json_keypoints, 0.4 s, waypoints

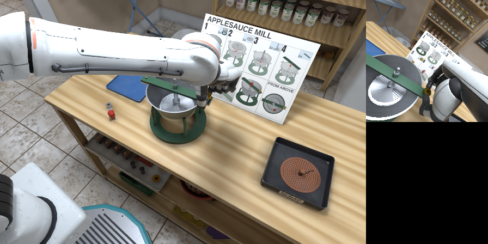R 657 -196 181, 2 2 -100, 99 16 3, 8, tips 24 44 154, 25 84 156, 9 64 89, -14 60 80, -31 59 73. Base. Camera 212 -464 729, 46 40 -79, 62 -79 -3
{"arm": {"points": [654.2, -198.3, 301.4, 643.0, -197.8, 181.1, 671.1, -193.2, 181.9], "thumb": [23.6, 44.4, 154.0], "index": [25.3, 84.4, 156.1], "middle": [9.1, 63.9, 89.1], "ring": [-14.0, 60.3, 79.7], "little": [-30.8, 59.0, 72.6]}, "base": [0.0, 0.0, 0.000]}

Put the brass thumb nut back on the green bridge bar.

{"arm": {"points": [651.5, -194.5, 302.5, 646.0, -193.5, 182.3, 665.6, -197.4, 183.0], "thumb": [25.2, 57.7, 148.5], "index": [27.4, 72.0, 150.3], "middle": [9.2, 63.3, 89.4], "ring": [-14.4, 59.9, 79.6], "little": [-30.0, 58.8, 73.2]}, "base": [-0.1, 0.1, 0.000]}
